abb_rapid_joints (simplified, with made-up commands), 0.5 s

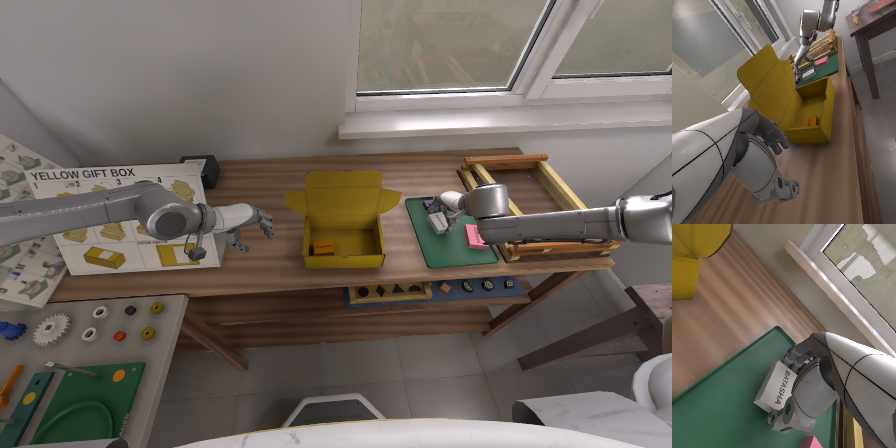R joints 55 68 -98 94 18 -26 80, 652 -385 27, 1 -8 -100, 98 20 0, 65, tips 12 11 134, 25 92 136, 6 92 135, -12 91 131. L joints 56 69 -78 106 -98 23 172, 542 166 133, 8 -11 -99, -57 81 -14, 49, tips 13 -18 134, 25 -83 135, 7 -83 135, -11 -84 131. Torso joints 803. Base. Camera 132 -6 696, 62 -5 -78, -8 -100 0
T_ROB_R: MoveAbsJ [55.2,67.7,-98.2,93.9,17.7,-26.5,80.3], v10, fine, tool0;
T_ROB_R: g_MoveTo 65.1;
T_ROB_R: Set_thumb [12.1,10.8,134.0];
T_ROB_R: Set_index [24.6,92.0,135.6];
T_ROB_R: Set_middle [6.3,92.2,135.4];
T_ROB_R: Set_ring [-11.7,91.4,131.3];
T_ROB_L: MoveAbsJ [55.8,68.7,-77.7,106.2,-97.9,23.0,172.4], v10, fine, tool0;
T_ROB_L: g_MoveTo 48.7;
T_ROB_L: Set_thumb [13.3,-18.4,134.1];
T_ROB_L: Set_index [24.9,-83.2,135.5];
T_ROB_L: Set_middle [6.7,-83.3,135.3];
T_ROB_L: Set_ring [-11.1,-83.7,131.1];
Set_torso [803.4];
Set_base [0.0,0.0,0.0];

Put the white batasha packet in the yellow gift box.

T_ROB_R: MoveAbsJ [64.5,74.1,-103.9,104.1,22.5,-25.4,74.5], v150, fine, tool0;
T_ROB_R: g_MoveTo 50.4;
T_ROB_R: Set_thumb [11.6,23.8,133.0];
T_ROB_R: Set_index [24.9,86.1,135.6];
T_ROB_R: Set_middle [6.2,89.0,134.5];
T_ROB_R: Set_ring [-11.5,88.6,131.1];
T_ROB_L: MoveAbsJ [55.8,68.6,-77.7,106.2,-97.9,23.0,172.4], v10, fine, tool0;
T_ROB_L: Set_thumb [13.4,-18.9,134.0];
T_ROB_L: Set_ring [-11.1,-83.1,131.1];
